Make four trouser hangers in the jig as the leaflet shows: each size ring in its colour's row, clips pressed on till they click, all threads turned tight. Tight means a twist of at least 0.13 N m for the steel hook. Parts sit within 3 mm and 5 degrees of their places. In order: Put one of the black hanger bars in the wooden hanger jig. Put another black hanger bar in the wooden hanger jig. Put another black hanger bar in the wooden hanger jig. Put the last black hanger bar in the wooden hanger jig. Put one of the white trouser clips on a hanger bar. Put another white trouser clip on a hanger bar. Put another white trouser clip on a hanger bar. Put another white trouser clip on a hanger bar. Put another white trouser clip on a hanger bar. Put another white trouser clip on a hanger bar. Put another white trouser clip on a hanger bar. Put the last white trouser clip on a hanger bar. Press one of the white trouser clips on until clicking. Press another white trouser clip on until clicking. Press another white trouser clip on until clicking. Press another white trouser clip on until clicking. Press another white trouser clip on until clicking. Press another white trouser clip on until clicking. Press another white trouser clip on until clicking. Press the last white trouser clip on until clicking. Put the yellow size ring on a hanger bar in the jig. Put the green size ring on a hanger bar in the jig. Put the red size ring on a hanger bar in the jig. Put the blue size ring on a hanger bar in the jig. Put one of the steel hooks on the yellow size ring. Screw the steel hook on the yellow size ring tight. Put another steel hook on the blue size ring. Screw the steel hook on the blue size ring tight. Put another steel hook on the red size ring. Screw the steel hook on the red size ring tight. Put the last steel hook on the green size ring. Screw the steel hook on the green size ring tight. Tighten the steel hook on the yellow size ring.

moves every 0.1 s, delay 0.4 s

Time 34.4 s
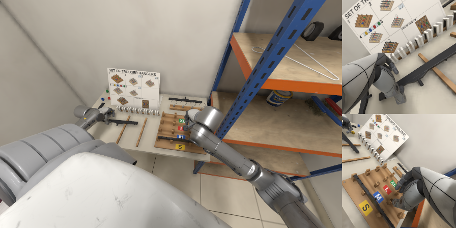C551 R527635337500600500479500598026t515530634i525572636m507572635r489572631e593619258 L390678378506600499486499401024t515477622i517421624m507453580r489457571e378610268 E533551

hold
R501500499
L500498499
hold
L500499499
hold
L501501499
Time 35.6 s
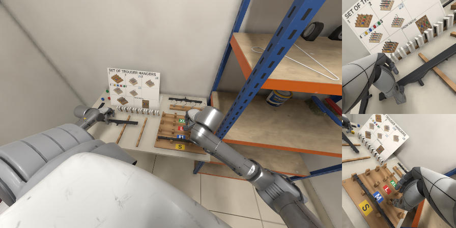C551 R527635337500600500479500598026t515530634i525572636m507572635r489572631e593619258 L390678379506600499486499401024t515477622i517421624m507453580r489457571e378610268 E533551

L500503498
hold
hold
hold
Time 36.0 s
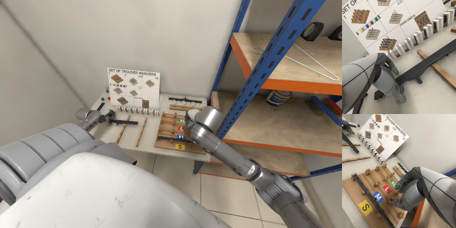C551 R527635337500600500479500598026t515530634i525572636m507572635r489572631e594619258 L390683379506600499486500401024t515477622i517421624m507453580r489457571e380612269 E533551

R491496501504500501500 L501498499500501500500t500497500i500503500
R481493504508500501500 Lt501495500i501505500
R470490506513501502500 L500499499t501495500i501505500
R461488508517502503500 Lt501495500i501505500
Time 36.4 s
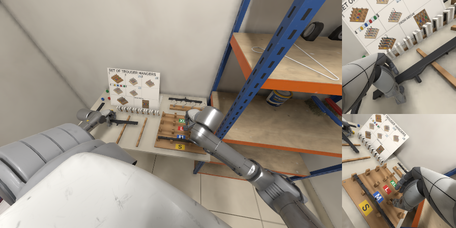C551 R527635337500600500479500598026t515530634i525572636m507572635r489572631e593619258 L390684379506600499486500401024t515477622i517421624m507453580r489457571e380612269 E533551

R456487509519502503500 Lt501495500i500505500
R455487509520502503500 Lt501495500i500505500
R455487510520501503500e471505505 Lt501495500i500505500
R455487510520501503500e481494515 Lt501495500i501505500
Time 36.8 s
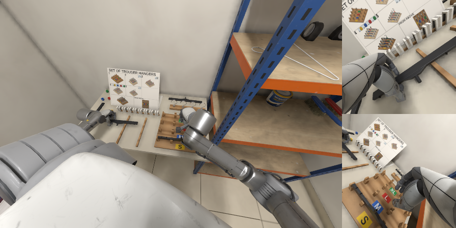C551 R517632340498599514481486597026t515530634i525572636m507572635r489572631e589621259 L390684379506600498485499401017t516473622i518426624m507453580r489457571e379612269 E533551

R455487511520501504500e488482525 Lt500498500i500503500
R455488511520501504500e487475531 Lt501490497i502510496m500500499r500500499
R455488510520501504500e482471534 Lt502481492i504519490m500500496r500500497
R456488510519501504500e476469534 Lt503473488i505525485
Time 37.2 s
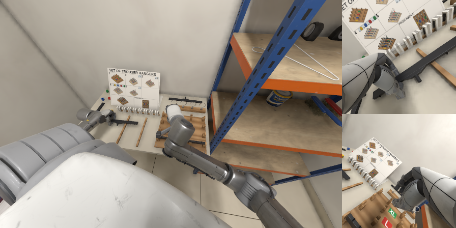C551 R498626346495591541484459590026t515530634i525572636m507572635r489572631e576625260 L390684379506600499485500401009t517467623i518431624m507453580r489457571e380612270 E533551

R460489509517501503500e473469531 Lt503475489m500500497r500500497
R467490508515501503500e471478521 Lt503474489i503525485m500500497r500500497
R477492505511500502500e476490509 Lt503475490i504525486m500500497r500500497
R486495502506500501500e483496503 L500495498501499500500t502475490m500500497r500500497
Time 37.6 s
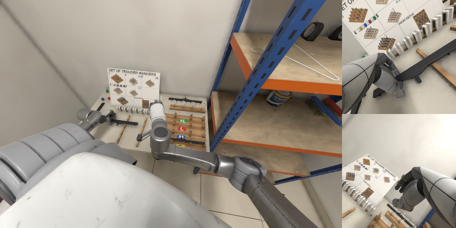C551 R478621352492575566489433574026t515530634i525572636m507572635r489572631e569615272 L390685379506600499485499401006t517465622i520433624m507453578r489457569e380612269 E533551

R494497500503500501500 L501483498t503475490m500500497r500499497
L501469498t503475490m500500497r500499497
L503457499499500500500t503475490m500500497r500499497
R500499498 L506452498498500500500t503475490m500500497r500499498
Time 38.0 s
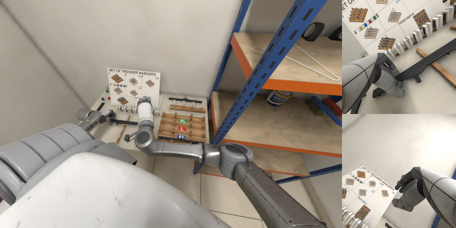C551 R465617356491560579492420560026t515530634i525572636m507572635r489572631e559607280 L390684378506600499485500401006t517464621i519433623m507453574r489457566e380612269 E533551

L517455497495498500500t503475490m500499498
L529462494491497501500t502475490m500499498r500498499
L540466493488496501500t502475490m500499499
L546468492487495501500t502475490
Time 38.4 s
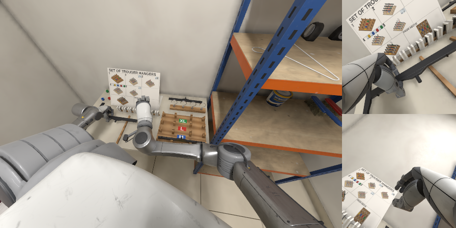C551 R464617356491559580493419558026t515530634i525572636m507572635r489572631e557606281 L391671378506600499486500401006t517464621i518433623m507453570r489455562e377608267 E533551

L548469492486495501500t502475490
L548470491485495501500t502475490
L548470491485495501500t502475490
L548470491485495501500t502475490
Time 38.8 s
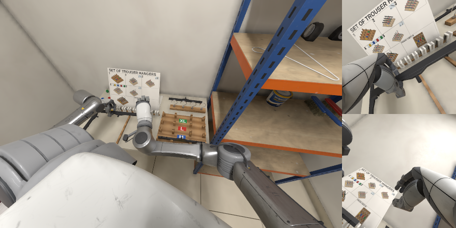C551 R464617356491559580493419558026t515530634i525572636m507572635r489572631e557606281 L404655376505599486491486401006t517464621i518433623m507452568r489453560e373602272 E533551

L549469491485495501500t502475490
L548469492486495501500t502475490e513483551
L545471492487495501500t502475490e508465551
L539475492488496501500t502475490e507460546
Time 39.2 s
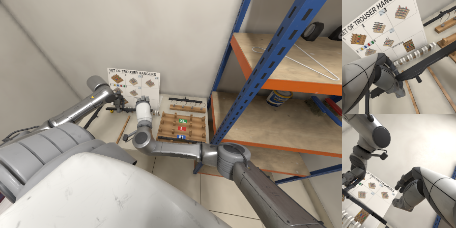C551 R464617356491559580493419558026t515530634i525572636m507572635r489572631e557606281 L424643371505594467500467406006t517464621i518433623m507452568r489453560e374598287 E533551

L529480494491497500500t502475490e506466534
L519486496494498500500t502475490e505474523
L509493497t502475490e502486511
L503497498498499499500t502475490e501495504
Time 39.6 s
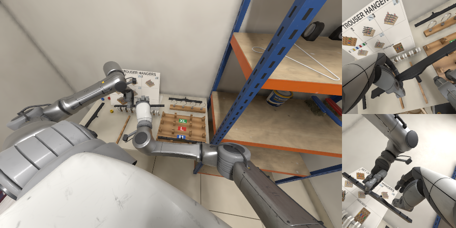C551 R464617356491559580493419559026t515530634i525572636m507572635r489572631e556606280 L443630367506586450507449414006t517464621i518433623m507452568r489453560e377589307 E533551

Lt502475490
Lt502475490
Lt502475490
Lt502475490i505525485
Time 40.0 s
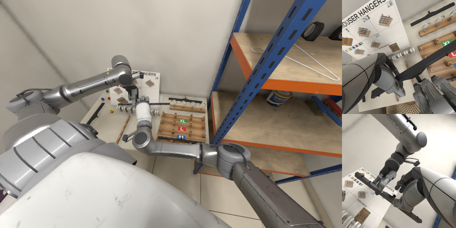C551 R464617356491559580493419559026t515530634i525572636m507572635r489572631e556606280 L450626366506582443510443418006t517464621i518433623m507452568r489453560e379578317 E533551

Lt502475490
Lt502475490
Lt502475490
L501499498t502475490
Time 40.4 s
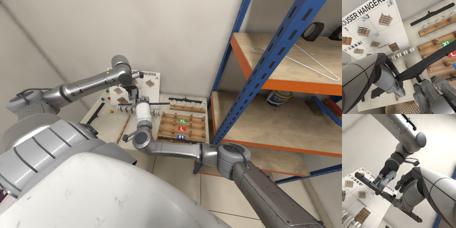C551 R464617356491559580493419559026t515530634i525572636m507572635r489572631e556606280 L450626366507582443510442419006t517464621i518433623m507452568r489453560e379578318 E533551

Lt502475490
Lt502475490
Lt502475490
Lt502475490
L500496493501498499500t502475490
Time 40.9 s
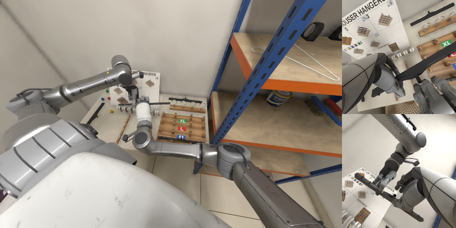C551 R464617356491559580493419559026t515530634i525572636m507572635r489572631e556606280 L450626366507582443510442419006t517464621i519433623m507452568r489453560e379578318 E533551

L500492485502495498500t503475490
L500489481502494499500t503475490
L501488481t503475490
L502489483t503475490
L502490485t503475490e495491497
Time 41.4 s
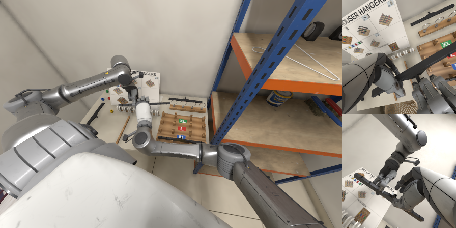C551 R464617356491559580493419559026t515530634i525572636m507572635r489572631e556606280 L450625364509582444511443419006t517464621i519433623m507452568r489453560e379578317 E533551

L502491489t503475490e494487498
Lt503475490
Lt503475490
Lt503475490
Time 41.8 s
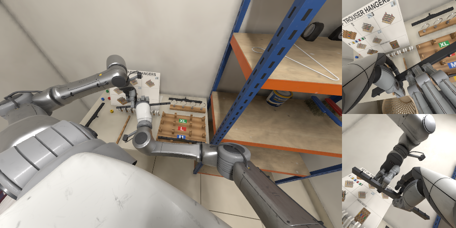C551 R464617356491559580493419558026t515530634i525572636m507572635r489572631e556606281 L451621358512583446514444418006t517464622i519433623m507452568r489453560e376576313 E533551

Lt503475490
Lt503475490
Lt503475490
Rt500503500i500496500m500497500r500497500 Lt503475490
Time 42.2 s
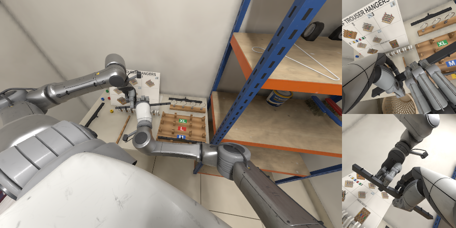C551 R464616356491559580493419559026t515530634i525572636m507572635r489572631e556606281 L451619356512583445514444418006t517464622i519433623m507452568r489453560e374573312 E533551

R501499499500501501500t501506500i499494500m500494500r500493500 Lt503475490
Rt501509501m500491501 Lt503475490
R500499498500500500500t501503500i500494499m500495500r500495500 Lt503475490
Rt501504500i500494500m500495500r500496500 Lt503475490
Rt500504498i500497499m500498499 Lt503475490
Rt501516495i499493497m500495498 Lt503475490
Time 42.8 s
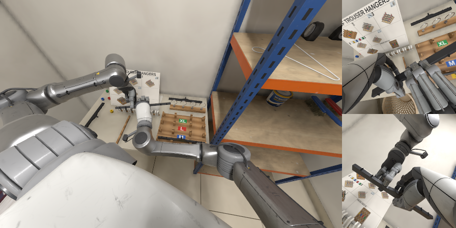C551 R464617356491559580493419559021t516532634i525569636m507569635r489569631e556606280 L451619356512583445514444418006t517464622i519433623m507452568r489453560e374573312 E533551

Rt500503499i500497499m500499499r500498500 Lt503475490
Rt501515495i499490497m500494498r500495500 Lt503475490
Rt503528488i497483494m499490496r500494500 Lt503475490
Rt504535482i496479491m499489495r500494498 Lt503475490
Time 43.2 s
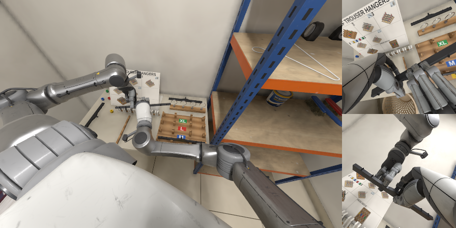C551 R464617356491559580493419559008t516538634i525562635m507563635r489563631e556606280 L451619356512583445514444419006t517464622i519433623m507452568r489453560e374573312 E533551

Rt504533484i497482492r500494497 Lt503475490
Rt503530486i500483493m500492496
Rt502527488i502484494m500493497r500496498
Rt502523490i499488495m500494497r500497499
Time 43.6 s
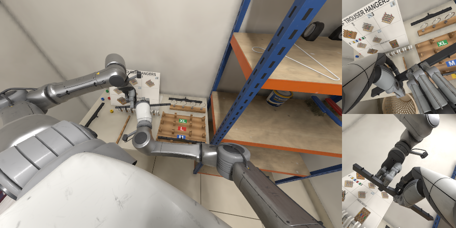C551 R464617356491559580493419559005t517540634i525561635m507561635r489560632e556606280 L451619356512583445514444419006t517464622i519433623m507452568r489453560e374573312 E533551

R500498498t501517493i497491496m499496498
Rt500512496i498494498m499497499r500497499
Rt500509497i499495498m500498499r500498499
Rt500511497
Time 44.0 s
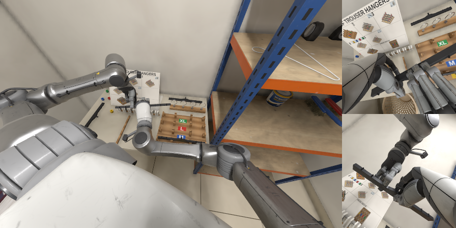C551 R464617356491559580493419559004t517540634i526560635m507560635r489560631e556606280 L451619356512583445514444419006t517464622i519433623m507452568r489453560e374573312 E533551

Rt500511497
Rt500515495i499493498m499496499r500497499 Lt503481493i503520489
Rt501517494i499492497m499496498 L500499498501501499500t501493498i501507497
Rt500516494 Lt500501500i501500500
Rt500514495m500496498 L500499498500500500500i501500500
Rt500514496i499493498m500497499 Li500500499
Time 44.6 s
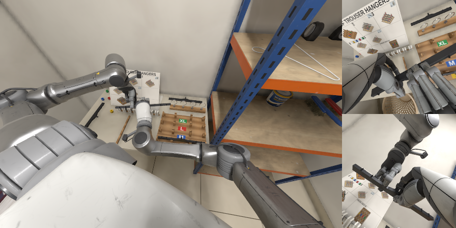C551 R464616356491559580493419559006t517539634i525560635m507561635r489560632e556606280 L451619356512583445514444419006t517464622i519433623m507452568r489453560e374573312 E533551

Rt500516495m500496499 Lt500500499i499500500
Rt500516495 L500497500t500502500i500498500
Rt500514496m500497499 L499487506t499507500i499494500m500501504r500501503
Rt499510497i499495498 L496478512500499500500t498512500i498489499m500501506r500501506
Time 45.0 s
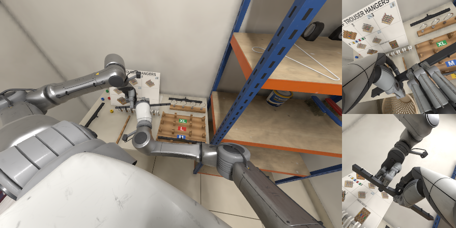C551 R464616356491559580493419559005t517539634i525560635m506561635r489560632e556606280 L451619356512583445513444418009t517466622i520431624m507452568r489453560e374573312 E533551

Rt499507498i499496499m500498499r500498499 L492478514501498501500t499509500i498492499m500500506r500501506
R502500499t499505498i500498499m500499499 L485486513502496502500m500500507r500501506e496480500
R510505498496501500500t499504499 L474501510503492503500i499500500m500500506r500502505e489481488
R520510496490502500500t499503499i500498499r500499500e514502498 L464516506504488504500t500500501
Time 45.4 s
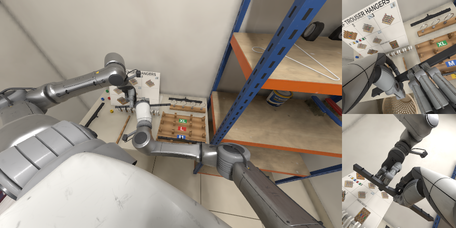C551 R464616356491559580493419559005t517539634i525561636m506561635r489560632e556606280 L451617357512583445513444418013t517469622i519428624m507452569r489453561e374572313 E533551

R532517495484504500500t499505498m500499500e524494503 L458524503505486506500m500500502r500501502
R541523496481505500500t499509497i499497499e531487507 L455527503506485506500m500500501
R545526496479506500500t499510497i499496499e534477511 L453528505506485507500
R545527496478506500500t500513496i499494498m500497499r500497499e533475511 L453529505506485507500
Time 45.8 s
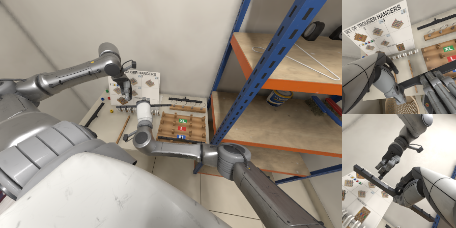C551 R465618356491561579494421561007t516538634i525561635m506561635r489560631e557607280 L444613363514584448520446418025t515478622i517421623m507453578r489455569e372564312 E533551

R545527496477506500500t500514495i499492497m500496498e531480506 L453529504506485507500
R546527496477506500500t500513496e530484502 L453529504506485507500
R546526496478506500500t499511497i499493498m500497499e528487499 L453529504506485507500
R545526497478506500500t499511497e524492496 L453529503506484507500e500522481
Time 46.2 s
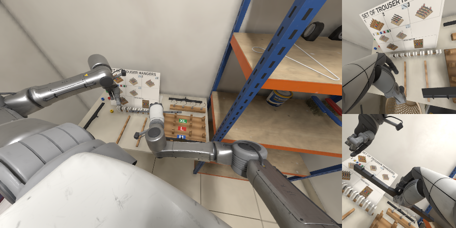C551 R482628354495580560498439580006t517538634i525561635m507561635r489560632e571602282 L425624367517589458542455421025t515477622i517421623m507453580r489456571e367570300 E533551

R542525497479506500500t499511497i499494498m500498499e520496495 L453529504507484507500e503525483
R537524497482505500500t499508497i499495498r500498499e515497495 L454529504507484507500e503521487
R529526498486504499500t499506498i499497498m500499499e509500496 L454529504506485507500
R521528498490503499500t499505499i500498499r500499499e503504496 L454529504506485507500
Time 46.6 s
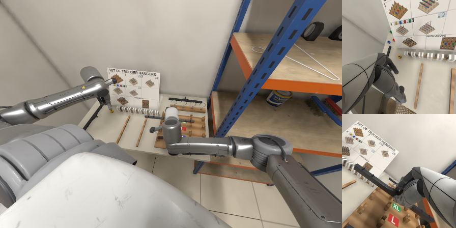C551 R501641352499595531506469595006t517539634i525561635m507560635r489559632e585595283 L404637370517593468562465430025t515477623i517421623m507453580r489456571e365575290 E533551

R511527498495501500500t499505499i500497499e498508496 L454530505506484507500
R504524499t499510497i499495499 L454529505507484507500
R501515499500500500500t499512496i499494498m499498499 L455529505507485507500
R500505498t499510497i499495499 L456528504506485507500
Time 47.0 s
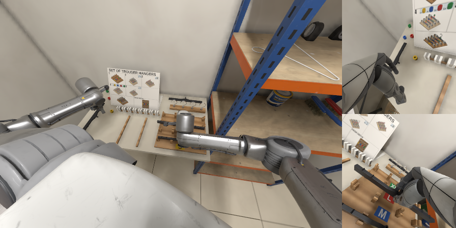C551 R517653351500600505513495599006t517538634i525561635m507560635r489559631e592594281 L384649373514597480579477444025t515477623i517421623m507453580r489456571e365583284 E533551

Rt499508498m500498500 L460526504506486506500
Rt499507498 L466523504505488505500
Rt499506499i499496499m500499500r500499500 L474519503504491505500
Rt498505499i500497499 L481516502504493504500e509511510
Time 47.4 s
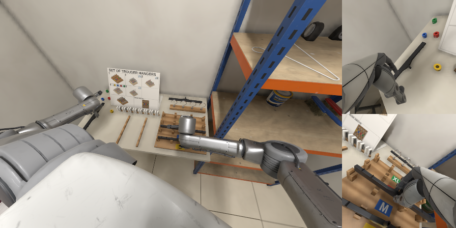C551 R520663350500600500514500599006t517539634i525561636m507561635r489560631e592598278 L364662376509599491592488462025t515477623i517421623m507453580r489456571e368591283 E533551

Rt499504499i500498499 L488517501503495503500e508509509
Rt499503499 L493518500
Rt499503499 L498512500501499501500
Rt499503499
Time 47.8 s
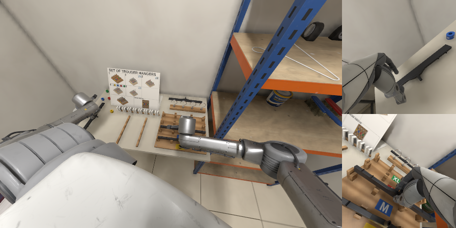C551 R520663350500600500514500599006t516538635i525561636m507561636r489560631e592598278 L348672378503600498598497479025t515477623i517421623m507453580r489456571e373598286 E533551

Rt499503499i500499500 L501499498
Rt500503499
Rt500503499
Rt500502499
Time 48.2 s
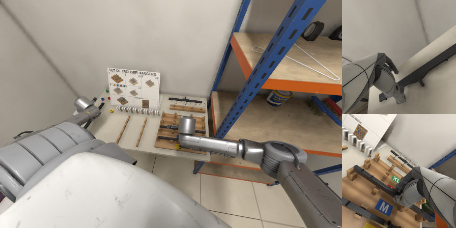C551 R520663350500600500514500599007t516537635i525561636m506561636r489560632e592598278 L344679379500600500599500483025t515477623i517421623m507453580r489456571e376601288 E533551

Rt500502499 L501500499
R500499500497498503500t500502499 L501505498
R500500502495496505500 L502510498
R501503501496497504500t500505499i499497499r499500500 L502512498
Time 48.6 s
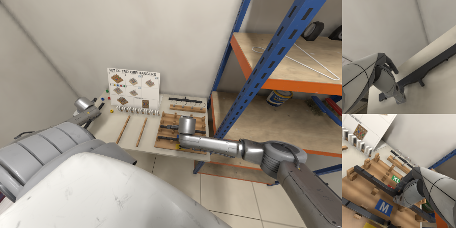C551 R520663350500600500514500599008t516537635i525561636m506561636r489560631e592598278 L344679379500600501599500483025t515477623i517421623m507453580r489456571e376601288 E533551

R501506500t500508498i499496498m500499499 L501510498
R501507499500500500500t500510498i499495498 L500507498
R500506498t500508498i499496498r501499500 L500503498
R499506498t500509497i499495498m500498499 L500502498
